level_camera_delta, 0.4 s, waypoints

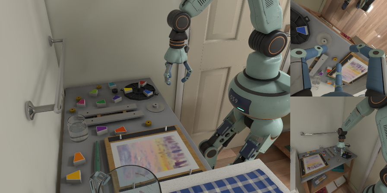R 127 438 873, 0 100 -1, 38 -1 -92, 63, tips 0 -39 142, 34 20 142, -34 20 142. Base. Camera 1425, 0 51 86, 100 0 0

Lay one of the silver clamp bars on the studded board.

R498501500502500500500t500500500i500500500m500500500 B611494455
